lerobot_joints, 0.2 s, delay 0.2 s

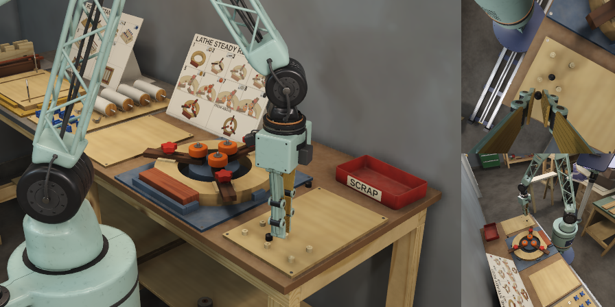R joints 134 15 133 0 32 26, -320 -357 71, 0 0 -100, 34 -94 0, 17. Torso joints 10. Camera -1154 538 827, 67 -60 -43, -67 -74 -1
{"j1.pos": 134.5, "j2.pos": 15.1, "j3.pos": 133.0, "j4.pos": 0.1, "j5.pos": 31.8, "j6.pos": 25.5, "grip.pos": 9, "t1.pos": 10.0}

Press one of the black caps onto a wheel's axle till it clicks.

{"j1.pos": 126.0, "j2.pos": 11.2, "j3.pos": 135.0, "j4.pos": -0.1, "j5.pos": 33.6, "j6.pos": 34.1, "grip.pos": 5, "t1.pos": 10.0}
